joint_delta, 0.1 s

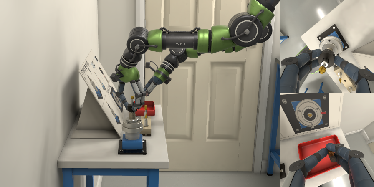R joints 16 -8 87 38 -49 61, 527 -323 88, 52 -37 -77, -37 -91 19, 0, tips 0 -7 145, 12 7 146, -12 10 147. L joints -14 27 63 18 -65 142, 631 68 160, -12 13 -98, 66 -73 -18, 23, tips 0 21 143, 12 -19 145, -12 -20 146. Torso joints 813. Base. Camera 788 1486 626, -12 -95 -28, -99 13 0

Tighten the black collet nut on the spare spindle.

R500499501500500500500t500504498i500498499m500494498 L512527457607371152485t500468483i500525489m500525489 B500500500
